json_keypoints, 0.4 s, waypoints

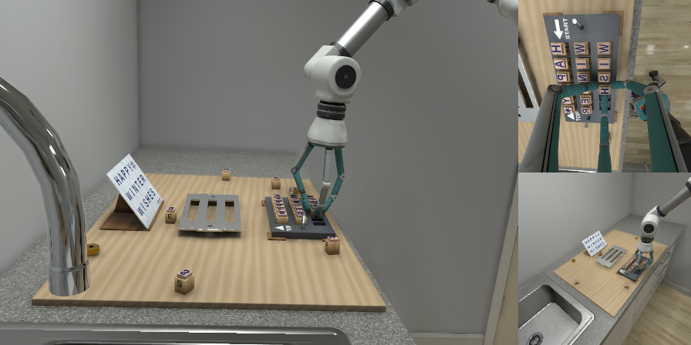R 210 -566 44, 5 -3 -100, -57 82 -6, 21, tips 0 -18 199, 16 9 199, -12 7 198. Base. Camera 771 201 360, -46 -85 -25, -89 46 5
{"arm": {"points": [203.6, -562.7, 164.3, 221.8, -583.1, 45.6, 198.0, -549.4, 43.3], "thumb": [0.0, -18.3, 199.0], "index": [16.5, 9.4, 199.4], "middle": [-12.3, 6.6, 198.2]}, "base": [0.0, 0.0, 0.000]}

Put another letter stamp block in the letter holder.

{"arm": {"points": [203.8, -562.7, 164.3, 223.5, -585.2, 45.8, 196.9, -547.5, 43.2], "thumb": [0.0, -21.4, 199.2], "index": [19.0, 10.4, 199.2], "middle": [-15.0, 8.2, 198.4]}, "base": [0.0, 0.1, 0.000]}
